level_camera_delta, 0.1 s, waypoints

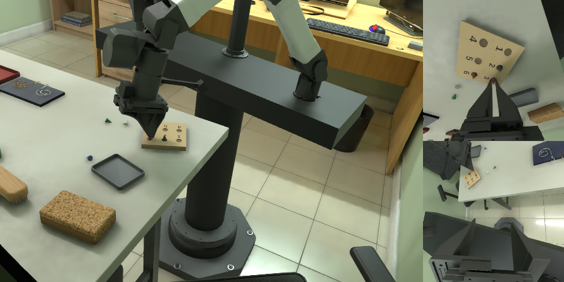R -150 324 1079, 12 79 -60, -77 46 44, 75. L -83 479 721, -21 97 -13, 50 -1 -87, 8. Camera 508, 6 56 83, 99 -11 0

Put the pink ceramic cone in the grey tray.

L499502499499501501500
